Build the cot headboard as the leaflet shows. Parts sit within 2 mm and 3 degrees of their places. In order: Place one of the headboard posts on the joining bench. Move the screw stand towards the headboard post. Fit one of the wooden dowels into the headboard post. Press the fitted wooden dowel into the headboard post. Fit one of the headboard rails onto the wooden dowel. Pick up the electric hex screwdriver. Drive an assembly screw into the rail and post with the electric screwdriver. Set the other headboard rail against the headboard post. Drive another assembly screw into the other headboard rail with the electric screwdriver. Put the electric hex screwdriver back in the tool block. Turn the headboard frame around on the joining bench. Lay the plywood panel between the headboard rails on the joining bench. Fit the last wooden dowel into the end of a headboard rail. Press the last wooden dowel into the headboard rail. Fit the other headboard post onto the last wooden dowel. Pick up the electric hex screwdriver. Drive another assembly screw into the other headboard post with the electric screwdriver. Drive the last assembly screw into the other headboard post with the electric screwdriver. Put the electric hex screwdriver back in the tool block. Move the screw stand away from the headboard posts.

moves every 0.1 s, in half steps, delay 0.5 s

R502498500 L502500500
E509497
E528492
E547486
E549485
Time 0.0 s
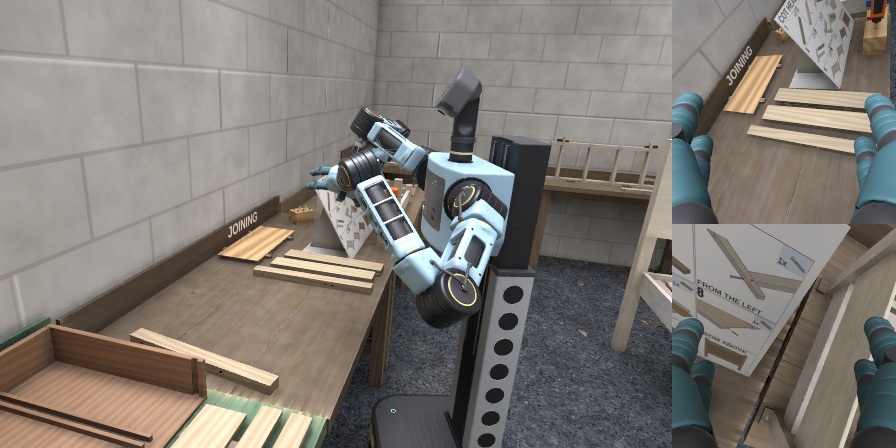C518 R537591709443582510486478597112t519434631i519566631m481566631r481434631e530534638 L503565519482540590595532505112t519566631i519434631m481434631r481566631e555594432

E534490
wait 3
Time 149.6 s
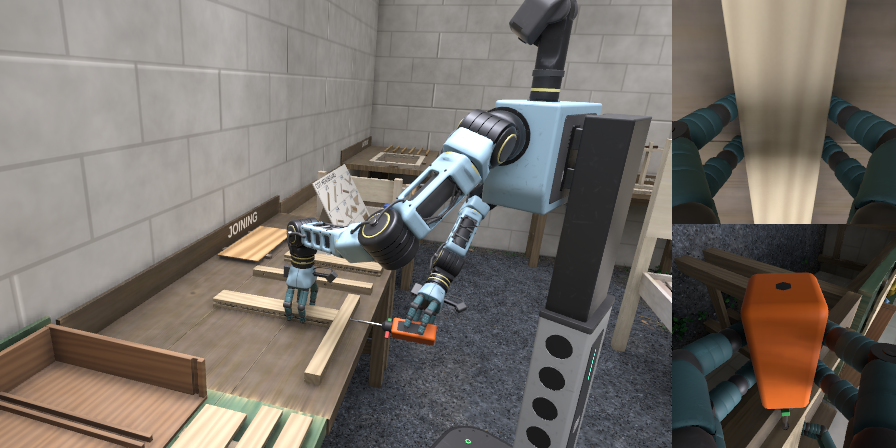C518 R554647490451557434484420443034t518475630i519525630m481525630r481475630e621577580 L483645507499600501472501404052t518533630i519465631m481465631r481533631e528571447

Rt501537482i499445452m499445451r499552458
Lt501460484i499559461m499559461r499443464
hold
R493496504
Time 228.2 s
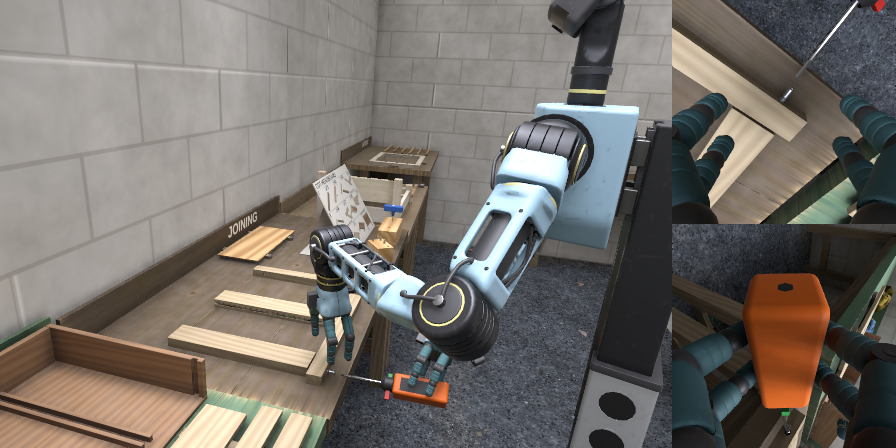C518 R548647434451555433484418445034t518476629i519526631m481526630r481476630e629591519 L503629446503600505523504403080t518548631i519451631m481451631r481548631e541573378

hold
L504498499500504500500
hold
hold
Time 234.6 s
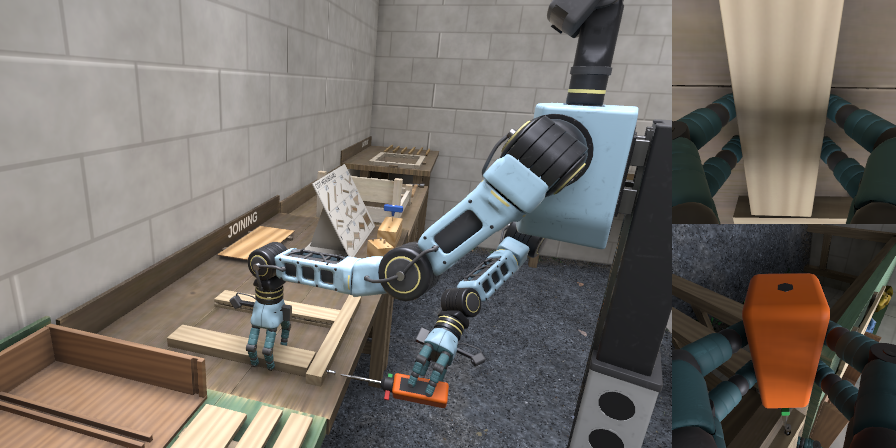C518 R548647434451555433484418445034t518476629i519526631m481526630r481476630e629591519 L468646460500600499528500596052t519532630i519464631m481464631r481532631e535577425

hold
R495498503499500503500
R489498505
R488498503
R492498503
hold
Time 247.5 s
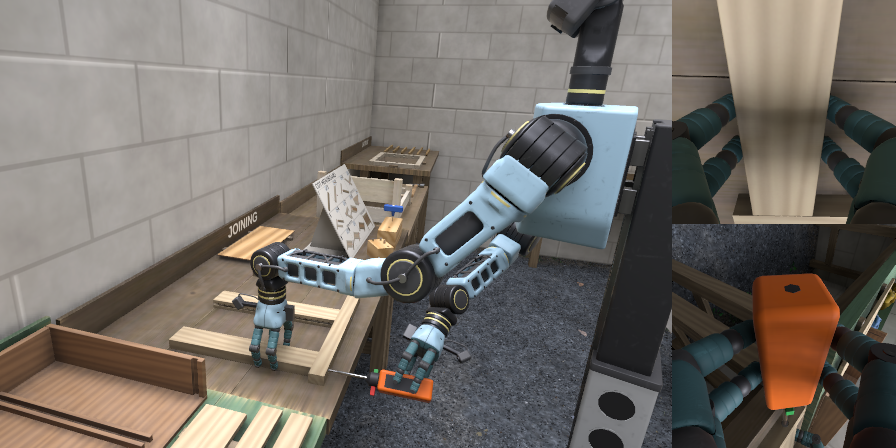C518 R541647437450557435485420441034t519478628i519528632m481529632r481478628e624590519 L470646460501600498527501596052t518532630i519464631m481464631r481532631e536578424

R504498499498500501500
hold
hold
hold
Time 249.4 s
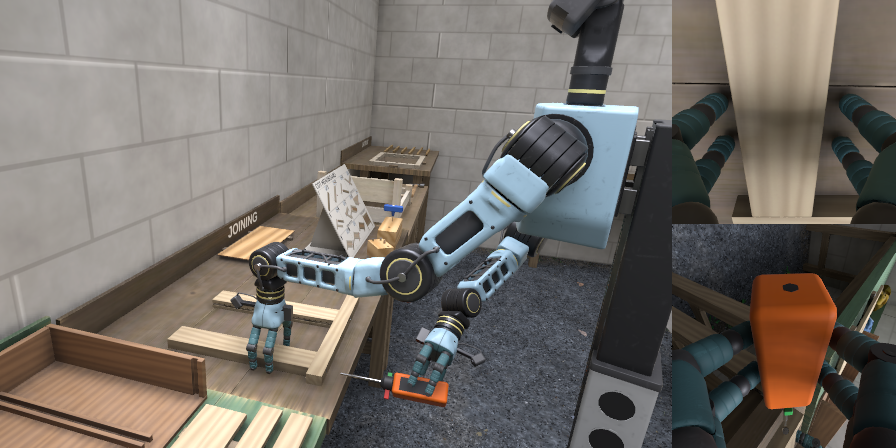C518 R548647435450554432485418445034t518477628i519528632m481528632r481478629e629591519 L469646460500600500528500596079t519547631i519452631m481452631r481547631e536578424

L504458499
hold
hold
hold
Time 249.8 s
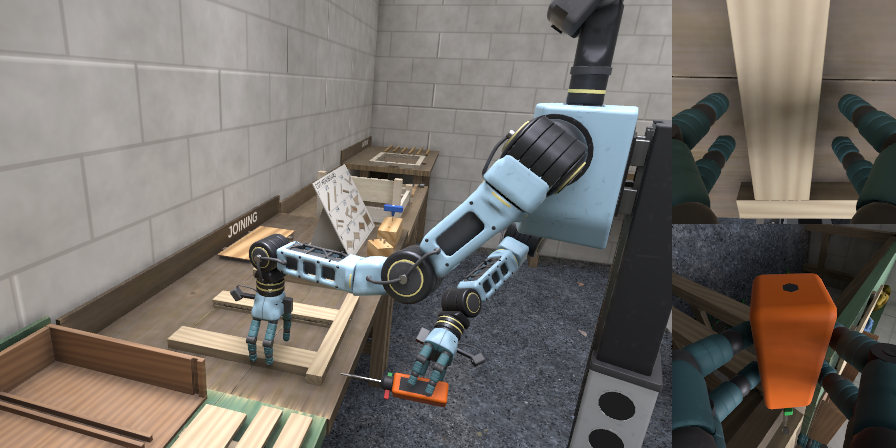C518 R548647435450554432485418445034t518477628i519528632m481528632r481478629e629591519 L469640460500600500528500596078t519547631i519452631m481452631r481547631e536578424

hold
R532474500496502498500 L521492534500490500500t500502500i500499500m500499500r500502500
R556450508494508495500 L539488568500480500500
R559434537484522487500 L553484595500472500500
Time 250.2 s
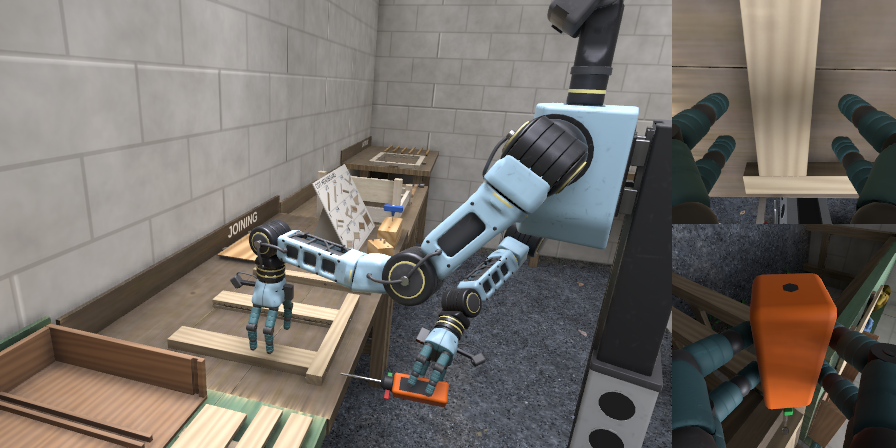C518 R548647435450554432485418445034t518477628i519528632m481528632r481478629e629591519 L469633460500600500528500596078t519547631i519452631m481452631r481547631e536579423

R545430569474534479500 L556482597500472500500m500499500e519498550
R529430592466544475500 L541486571501478502500
R521432602464546472500 L523492540
R518432604461548471500
R516432605461548471500
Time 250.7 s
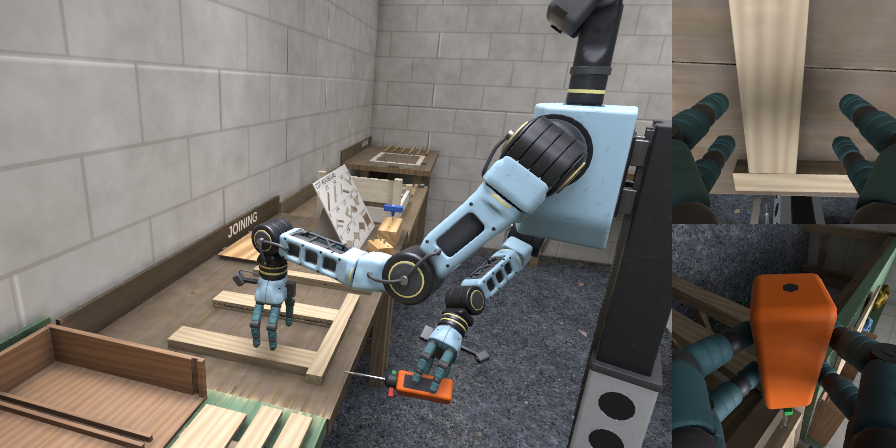C518 R552643435450554432482417447034t518477628i519528632m481528632r481478629e639592520 L472632466500600500522500598080t519548631i519452631m481452631r481549631e538579428

R517434607461550471500e586474512 L502498499500500500500
R517436610461550471500 L503498498
R518438611462550473500
R516440612460550474500
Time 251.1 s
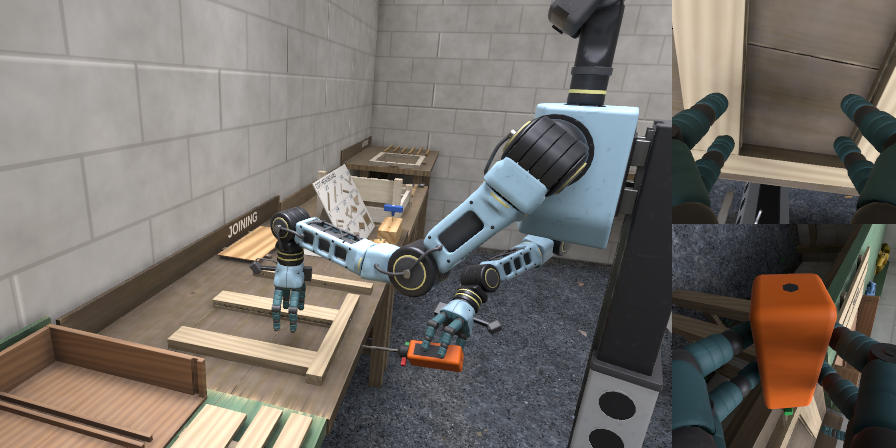C518 R557631449442550436459414469034t518477628i519528632m481528632r481478629e654590526 L478630477500600500511500599081t519549631i519452631m481452631r481549631e540579432

R517444614460552474500
R517446617461552475500
R518450619461552475500
R518454623463552477500
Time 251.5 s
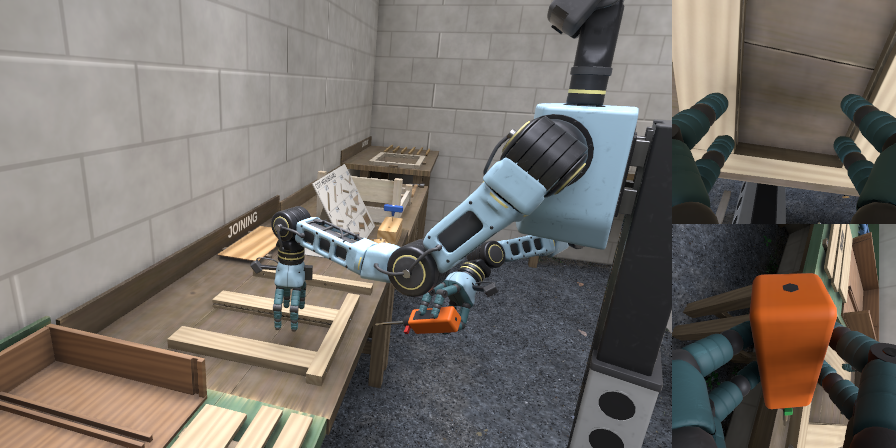C518 R559622465435548441443418497034t518477628i519528632m481528632r481478629e665587528 L478630477500600500510500599081t519549631i519452631m481451631r481549631e540579432

R518458626461554478500
R517460629462554480500e545468491
R520466632462556480500
R519470635463556482500
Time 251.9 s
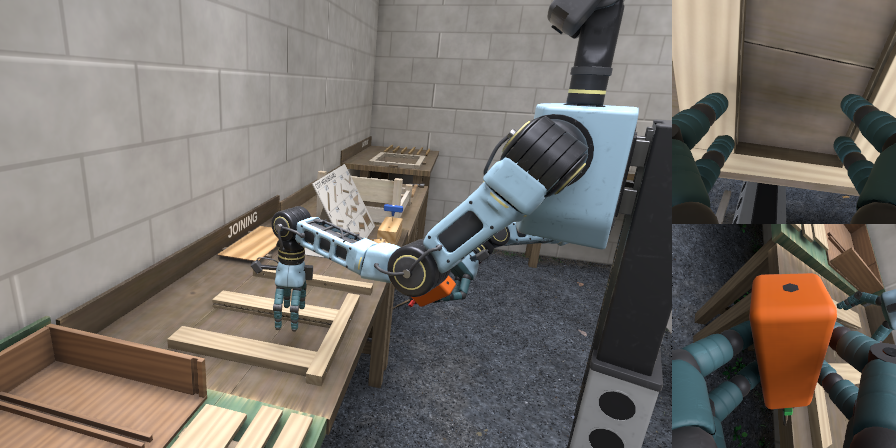C518 R562612486426546452435433535034t518477628i519528632m481528632r481478629e678579530 L478630477500600500510500599081t519549631i519452631m481451631r481549631e540579432

R520474639464556483500
R521480641465556485500
R519486642468556485500
R519492642469554487500
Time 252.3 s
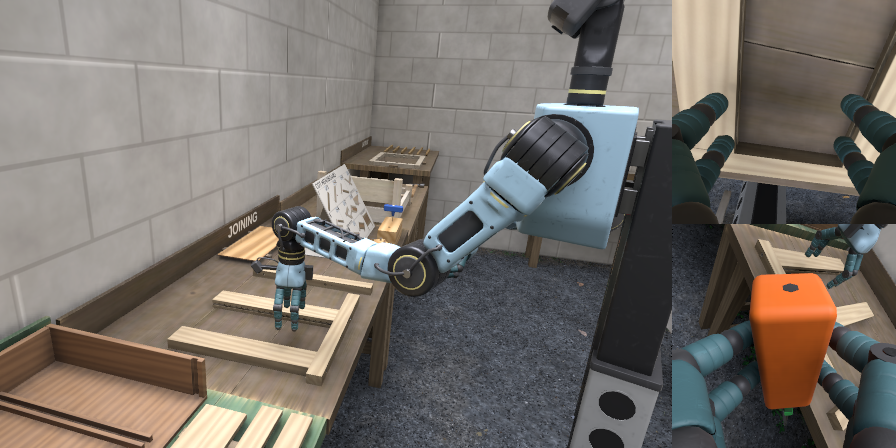C518 R564605507420547464442452566034t518477628i519528632m481528632r481478629e686574530 L478630477500600500510500599081t519549631i519452631m481451631r481549631e540579432

R521496641472554488500
R521500641472554488500
R521502641473554489500
R519502635476550490500
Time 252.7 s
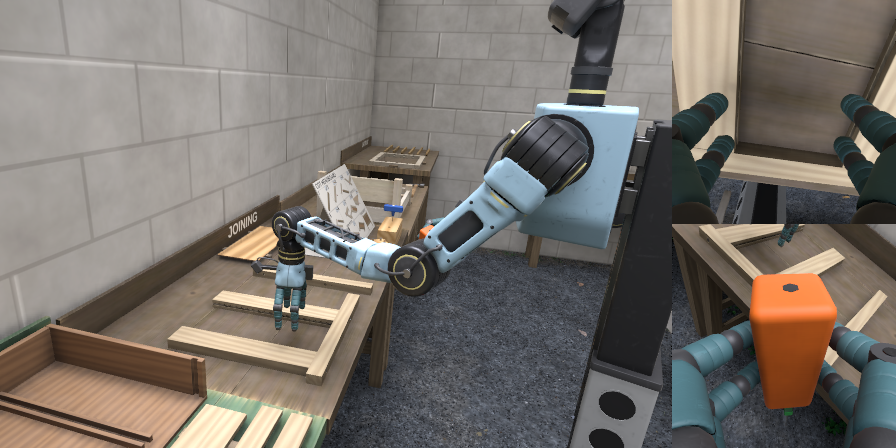C518 R567602529416550479462473588034t518477628i519528632m481528632r481478629e689571529 L478630477500600500510500599081t519549631i519452631m481451631r481549631e540579432

R514500599483538492500
hold
hold
R503498505
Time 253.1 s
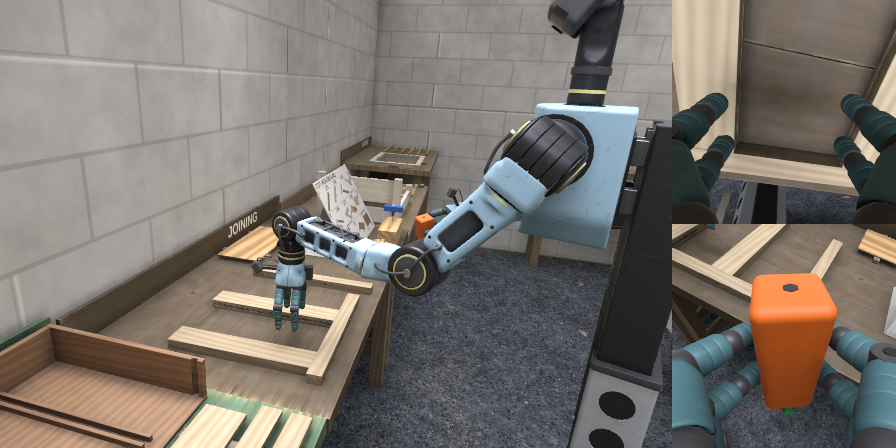C518 R570602549416553493484488598034t518477628i519528632m481528632r481478629e689572528 L478630477500600500510500599081t519549631i519452631m481451631r481549631e540579432

hold
hold
hold
hold
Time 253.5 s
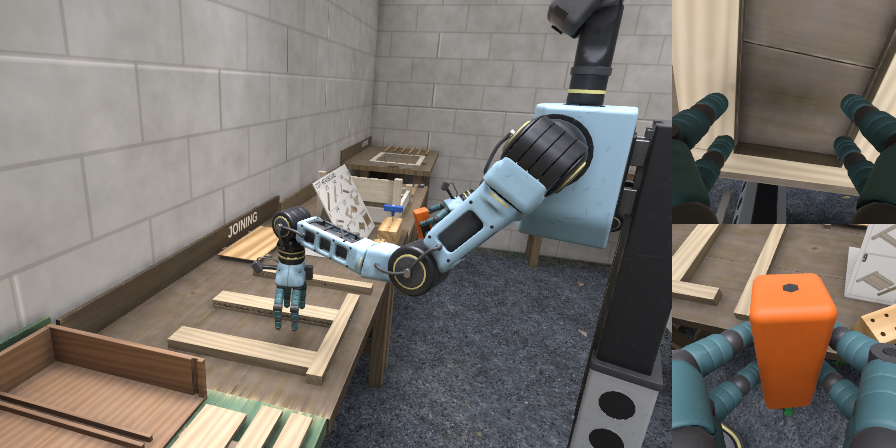C518 R572602567418557505506500600034t518477628i519528632m481528632r481478629e685575529 L478630478500600500510500599081t519549631i519452631m481451631r481549631e540579432

R499496496 L499502496
hold
hold
hold
hold
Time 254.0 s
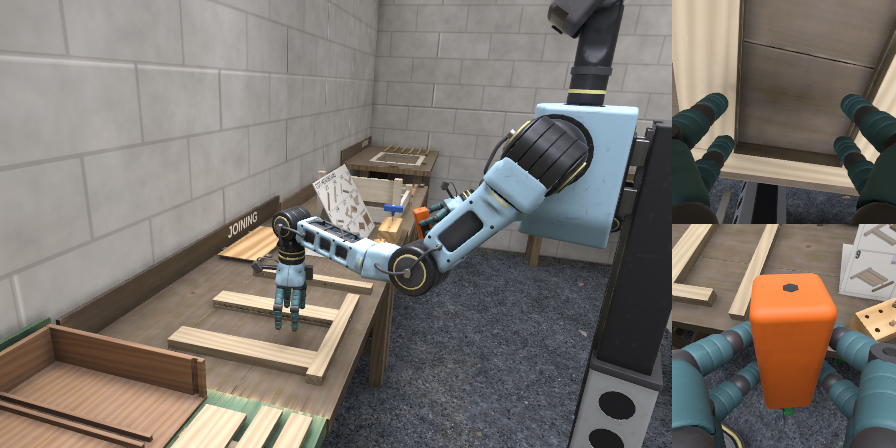C518 R572602568418557506507500600034t518477628i519528632m481528632r481478629e685575529 L478630477500600500510500599081t519549631i519452631m481451631r481549631e540579432

B503499495
B510498481
B519496463
B524495452
B524495452
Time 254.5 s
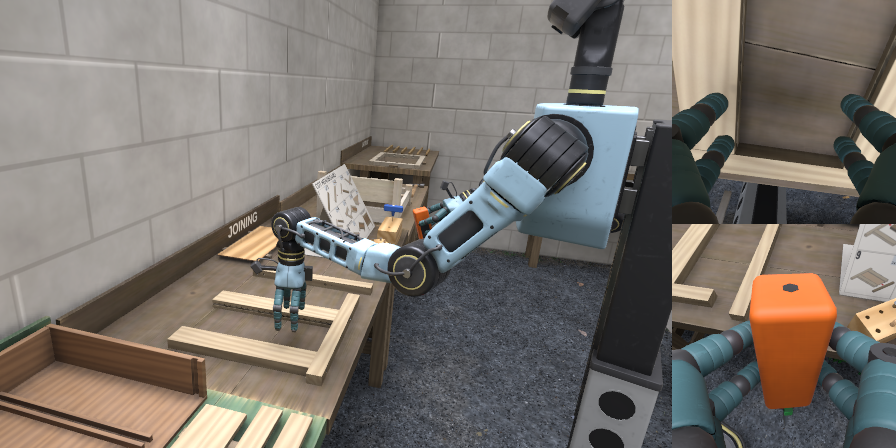C518 R572602568418557506508500600034t518477628i519528632m481528632r481478629e685575529 L478631477500600500510500599081t519549631i519452631m481451631r481549631e540579432

Rt501537479i499443454m499443454r499551459 B519496463
Ri499443454m499443454r499551459 B510498481
Ri499443454m499443454r499551458
R504494487i499443454m499443454r499551458
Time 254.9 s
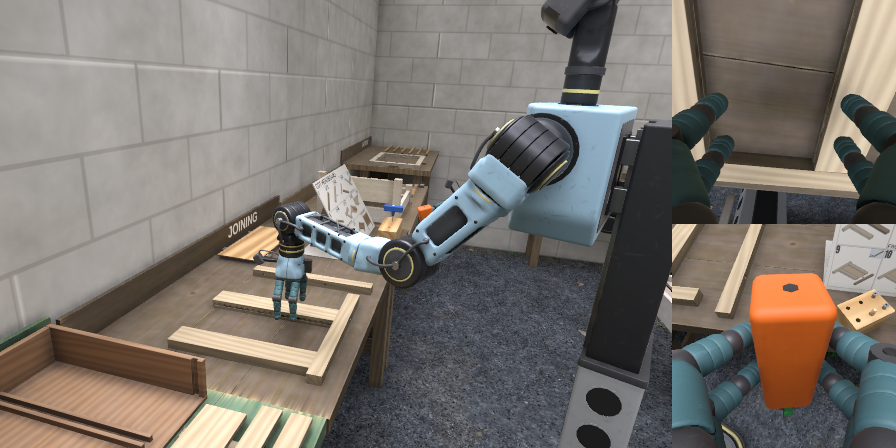C518 R577602575419557513515500599034t518477628i519528632m481528632r481478629e686575528 L477630492500600500518500598081t519549631i519452631m481451631r481549631e536579440

Ri499443454m499443454r499551458
Ri499443454m499443454r499551458
Ri499443454m499443454r499551458
Ri499443454m499443454r499551458
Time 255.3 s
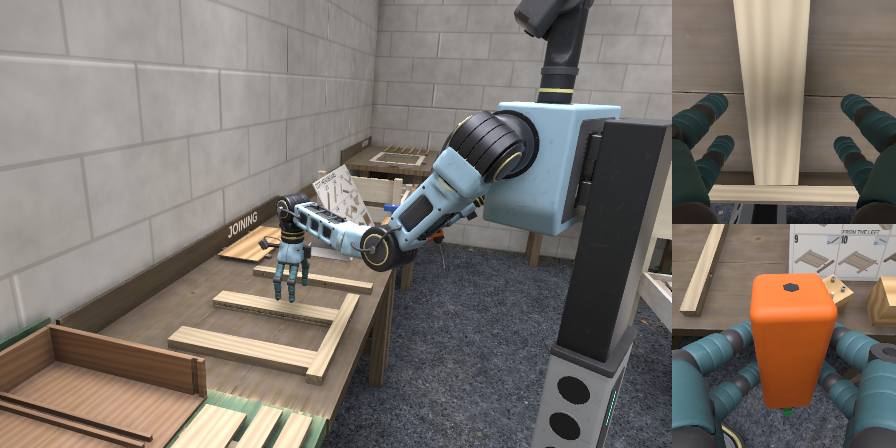C518 R584603585421557520524500597034t519478628i519528632m481528632r481478629e689575527 L476631512500600499527501596081t519549631i519452631m481451631r481549631e530579456

Ri499443454m499443454r499551458
Ri499443454m499443454r499551458
Ri499443454m499443454r499551458
Ri499443454m499443454r499551458
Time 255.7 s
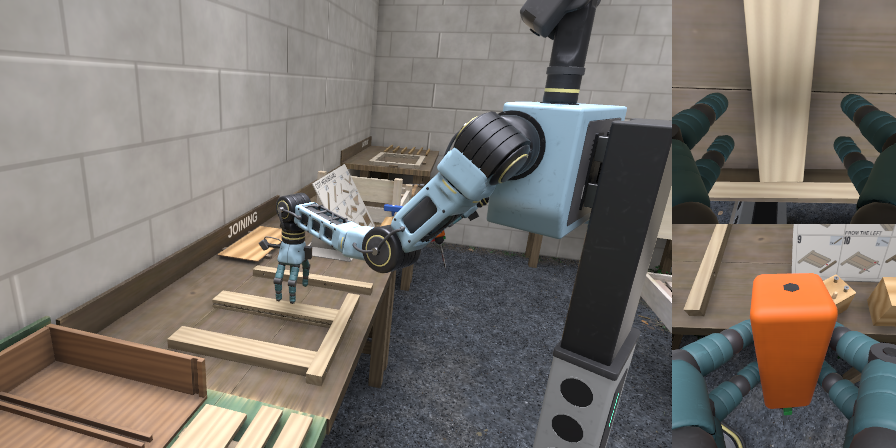C518 R584603584421557520524500597034t519478628i519528632m481528632r481478629e689575527 L476631510500600500527500596081t519549631i519452631m481451631r481549631e530579455

Ri499443454m499443454r499551458
Ri499443454m499443454r499551458
Ri499443454m499443454r499551458
Ri499443454m499443454r499551458
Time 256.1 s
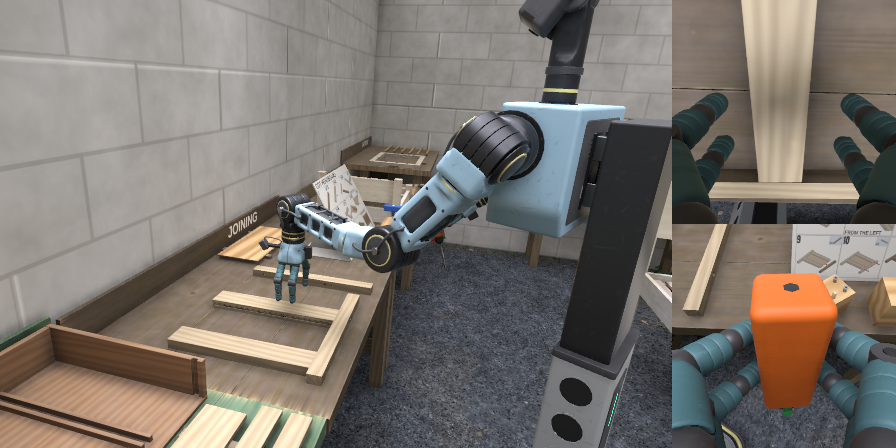C518 R584602584420557520524500597034t519478628i519528632m481528632r481478629e689575527 L477631510500600500527500596081t519549631i519452631m481451631r481549631e530579455

L500498494
L500498492
hold
hold
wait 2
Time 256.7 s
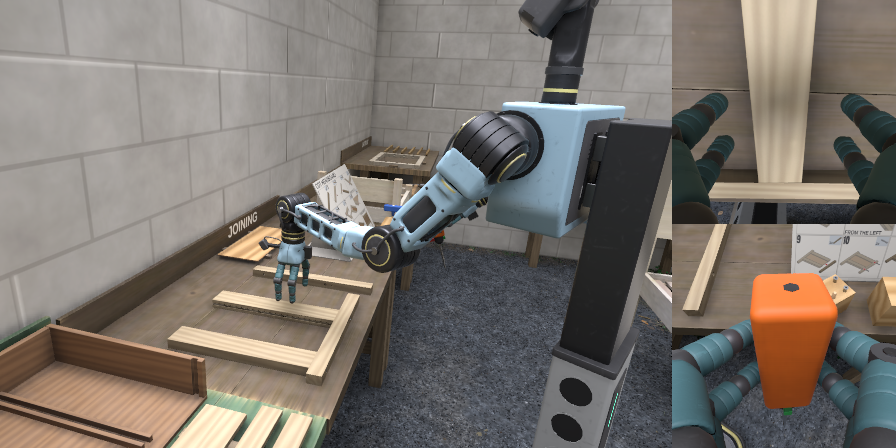C518 R584602584420557520524500597034t519478628i519528632m481528632r481478629e689575527 L476631510500600500527500596081t519549631i519452631m481451631r481549631e530579455

L500534497
L501568496
L501586496
L501580496
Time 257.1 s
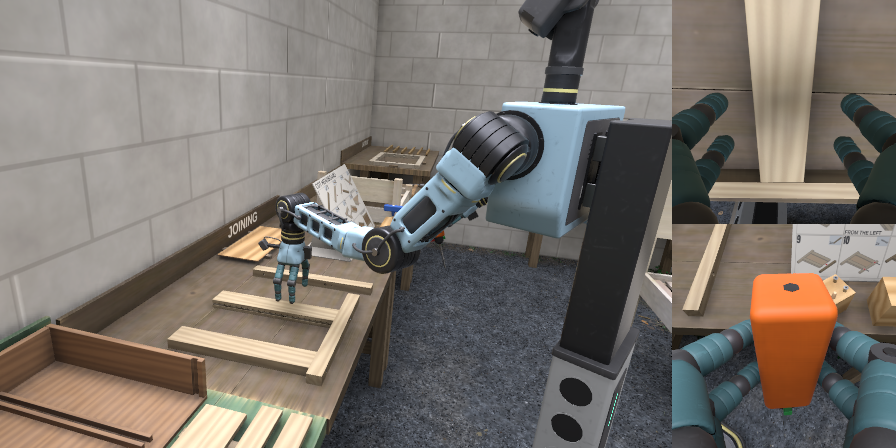C518 R584602584420557520524500597034t519478628i519528632m481528632r481478629e689575527 L476631510500600500527500596081t519549631i519452631m481451631r481549631e530579455

L501554496
hold
hold
hold
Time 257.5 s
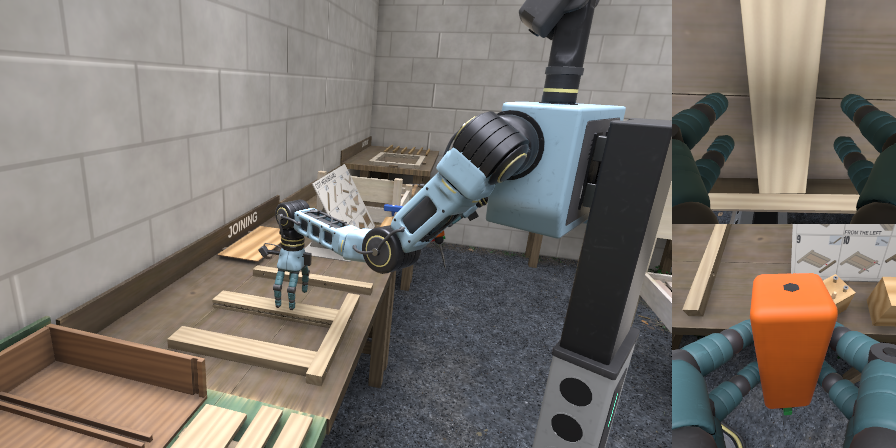C518 R584602584420557520524500597034t519478628i519528632m481528632r481478629e689575527 L476639509500600500527500596081t519549631i519452631m481451631r481549631e530579455

hold
hold
Lt500488500i500511500m500511500r500488500
hold
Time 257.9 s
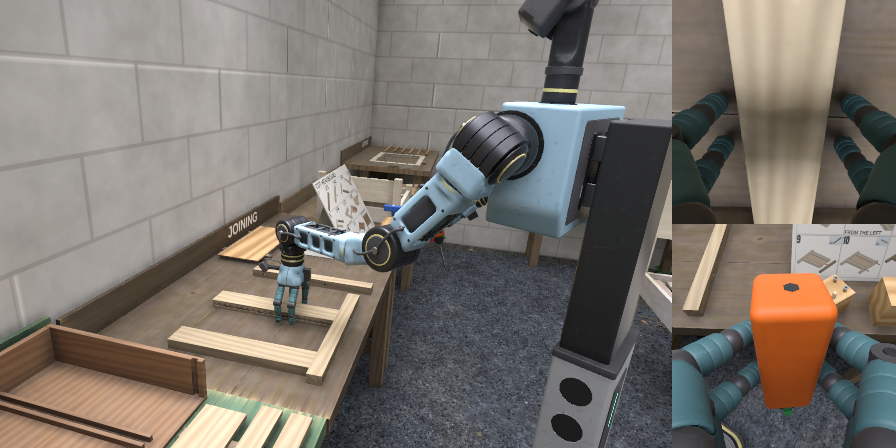C518 R584602584420557520524500597034t519478628i519528632m481528632r481478629e689575527 L476646509500600500527500596081t519549631i519452631m481451631r481549631e530579456

Lt500488500i500511500m500511500r500488500
Lt500490500i500511500m500511500r500488500
Lt500495500i500505500m500505500r500495500
Lt500501500i500499500m500499500r500499500
Lt500483496i500527494m500527494r500474494
Lt500466488i500551478m500551478r500451478
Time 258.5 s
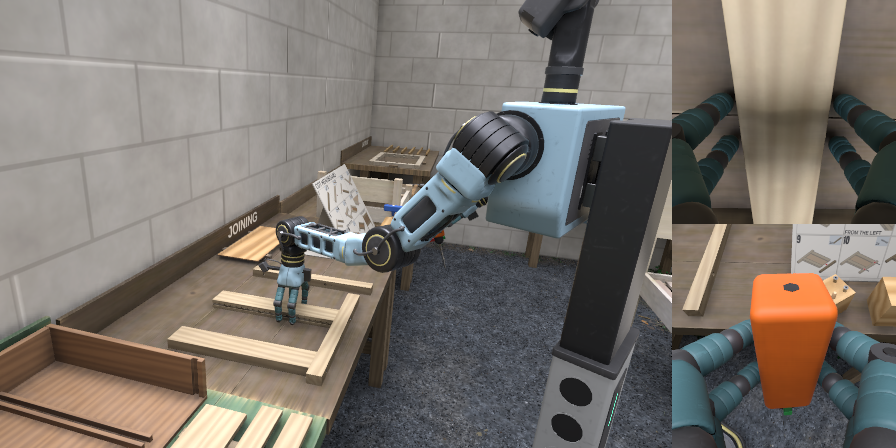C518 R584602584420557520524500597034t519478628i519528632m481528632r481478629e689575527 L476646509500600500527500596063t519539631i519460632m481459631r481540631e530579456

Lt500455477i500563458m500563458r500440459
Lt500456478m500561459
Lt500457479
Li500561460
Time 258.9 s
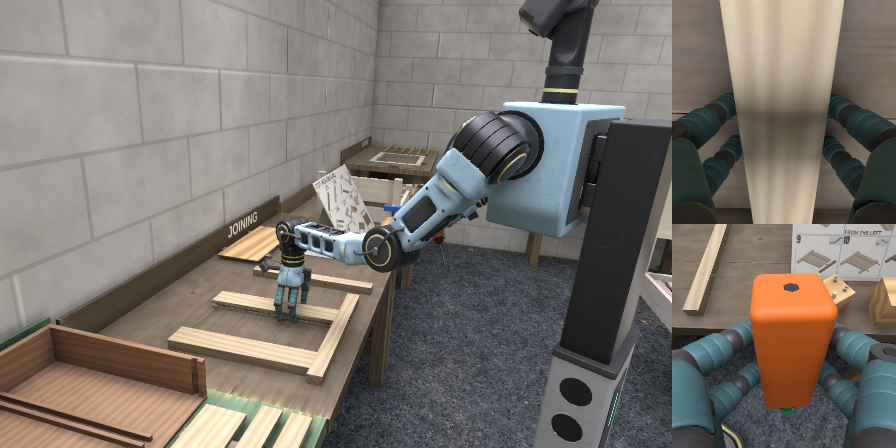C518 R584602584420557520524500597034t519478628i519528632m481528632r481478629e689575527 L476646509500600500527500596056t519535631i519463632m481463631r481535631e530579456

hold
hold
Lt500476493i500538487m500538487r500464487
Lt500501500i500501500m500500501r500501500
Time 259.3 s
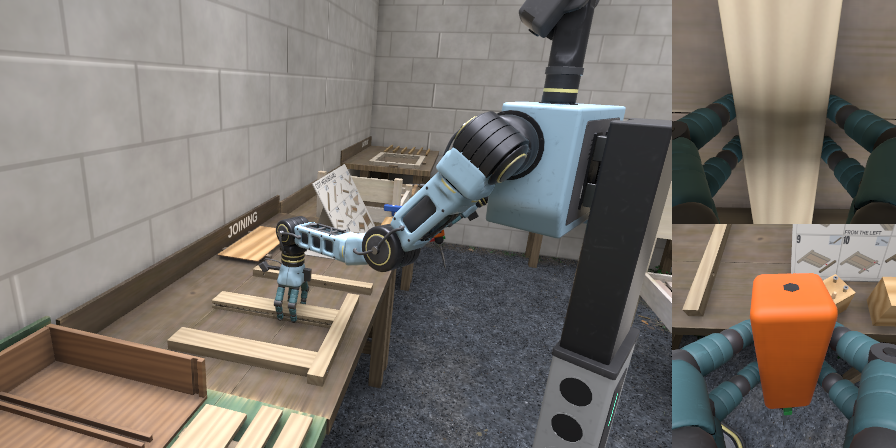C518 R584602584420557520524500597034t519478628i519528632m481528632r481478629e689575527 L476646509499600499527501596052t519532630i519464631m481465631r481533631e530579456

Lt500502500i500498500m500498500r500502500
Lt500504500i500496500m500496500r500504500
Lt500511500i500491500m500491499r500510500
Lt500515501i500487500m500487500r500515500
Lt500511501i500490500m500490500r500511500
Li500496500m500496500
Li500501500
